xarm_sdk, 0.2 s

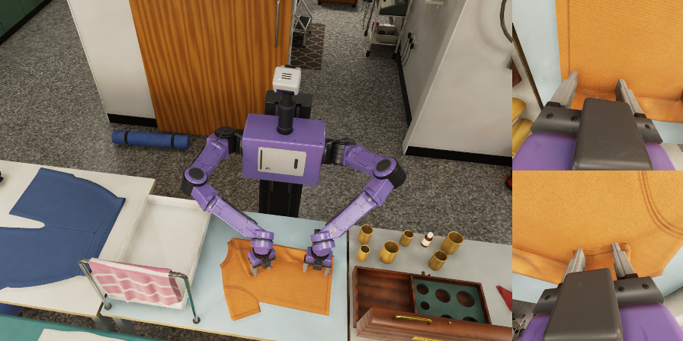R 513 -28 821, 0 0 -100, 57 -82 -1, 52. L 488 185 822, 0 0 -100, -7 -100 0, 72. Base. Camera 1273 44 2215, -67 -9 -73, -14 99 1
right.set_servo_cartesian([513.1, -27.7, 821.2, -179.7, 0.0, 34.8])
right.set_gripper_position(467)
left.set_servo_cartesian([487.7, 184.6, 821.7, -179.7, 0.2, -3.8])
left.set_gripper_position(650)
base.move(0.0, 0.0, 0.0)

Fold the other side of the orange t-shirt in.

right.set_servo_cartesian([536.6, -18.9, 826.1, -180.1, -0.2, 40.3])
left.set_servo_cartesian([508.6, 185.6, 825.6, -179.8, 0.2, -9.8])
base.move(0.1, 0.0, 0.0)
